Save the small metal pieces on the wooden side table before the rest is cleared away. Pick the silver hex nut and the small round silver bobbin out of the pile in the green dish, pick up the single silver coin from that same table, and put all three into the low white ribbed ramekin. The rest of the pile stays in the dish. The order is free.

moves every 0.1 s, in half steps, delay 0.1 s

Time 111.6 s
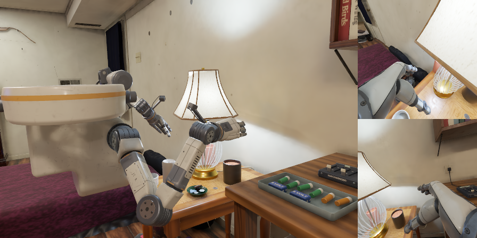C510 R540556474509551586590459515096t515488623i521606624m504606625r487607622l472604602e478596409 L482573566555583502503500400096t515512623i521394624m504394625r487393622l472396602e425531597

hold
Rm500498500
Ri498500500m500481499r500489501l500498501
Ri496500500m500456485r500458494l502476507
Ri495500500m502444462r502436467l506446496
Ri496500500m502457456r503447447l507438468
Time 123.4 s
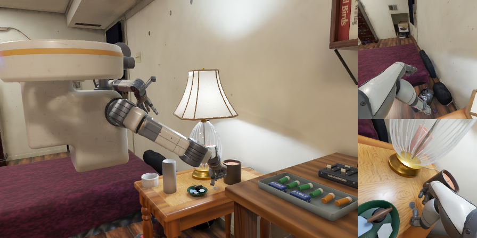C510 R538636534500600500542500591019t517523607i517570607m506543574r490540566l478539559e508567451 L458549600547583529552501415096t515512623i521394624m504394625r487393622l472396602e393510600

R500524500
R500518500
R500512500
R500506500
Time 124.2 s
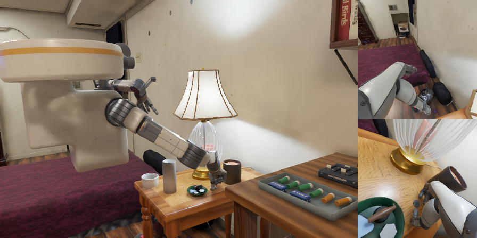C510 R538640534500600500542500591019t517523607i517570607m506543574r490540566l478539559e507569453 L458549600547583529552501415096t515512623i521394624m504394625r487393622l472396602e393510600

R500502500
hold
R500504500
hold
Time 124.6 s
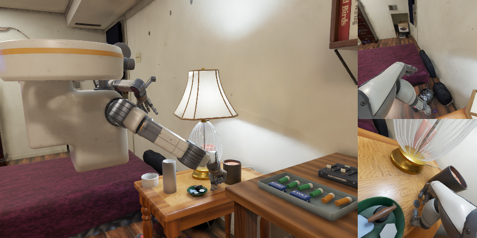C510 R538641534500600500542500591019t517523607i517570607m506543574r490540566l478539559e507569453 L458549600547583529552501415096t515512623i521394624m504394625r487393622l472396602e393510600

R500502500
R500502500
hold
hold
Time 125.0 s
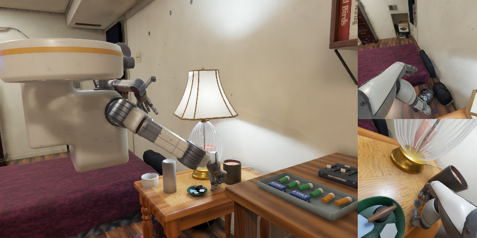C510 R538641534500600500542500591019t517523607i517570607m506543574r490540566l478539559e507569453 L458549600547583529552501415096t515512623i521394624m504394625r487393622l472396602e393510600

hold
hold
hold
R500502500
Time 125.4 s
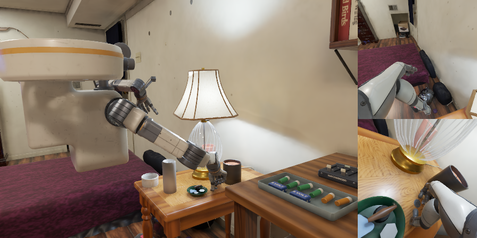C510 R538641534500600500542500591019t517523607i517570607m506543574r490540566l478539559e507569453 L458549600547583529552501415096t515512623i521394624m504394625r487393622l472396602e393510600

R500504500
hold
R500502500
R500502500
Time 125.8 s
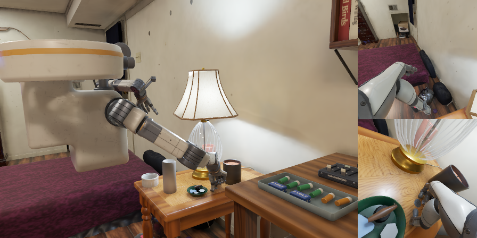C510 R538642534500600500542500591019t517523607i517570607m506543574r490540566l478539559e507570453 L458549600547583529552501415096t515512623i521394624m504394625r487393622l472396602e393510600

hold
hold
R500502500
hold
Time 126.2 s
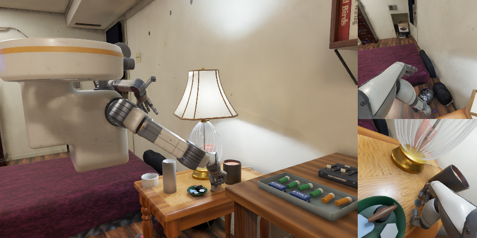C510 R538642534500600500542500591019t517523607i517570607m506543574r490540566l478539559e507570453 L458549600547583529552501415096t515512623i521394624m504394625r487393622l472396602e393510600

R500504500
Rt500501499
hold
Rt499501500
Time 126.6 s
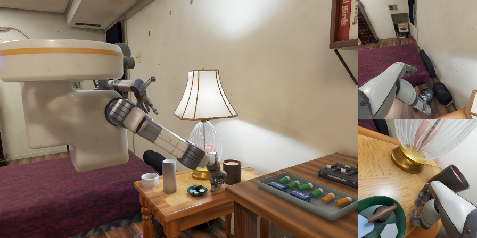C510 R538642534500600500542500591018t517524606i517570607m506543574r490540566l478539559e507570453 L458549600547583529552501415096t515512623i521394624m504394625r487393622l472396602e393510600

hold
hold
Rt500504501i500496501
R500504500
